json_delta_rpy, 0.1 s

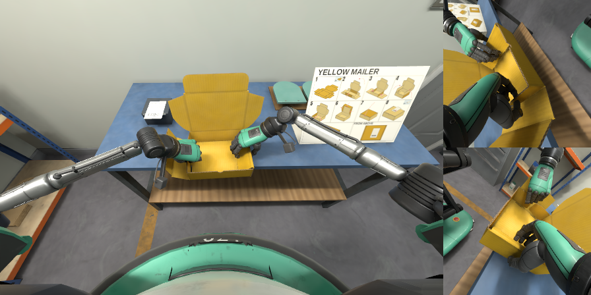R 435 -94 35, 0 6 -100, -6 100 6, 38, tips 15 20 124, 21 72 125, 4 75 125, -12 73 121, -28 73 109. L 407 123 39, 31 25 -92, -19 96 20, 0, tips 16 -37 106, 19 -52 107, 7 -45 63, -10 -42 56, -22 -42 51. Base. Head -1 52. Camera 98 0 564, 58 -1 -82, -1 -100 0

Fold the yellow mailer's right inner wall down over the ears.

{"right": {"position": {"x": -0.1, "y": -0.7, "z": -2.9}, "rotation": {"roll": -1.6, "pitch": 0.0, "yaw": 0.1}, "grip": 0.33, "index": {"index_x": 0.0, "index_y": -1.0, "index_z": 0.0}, "middle": {"middle_x": 0.0, "middle_y": -1.6, "middle_z": -0.1}}}
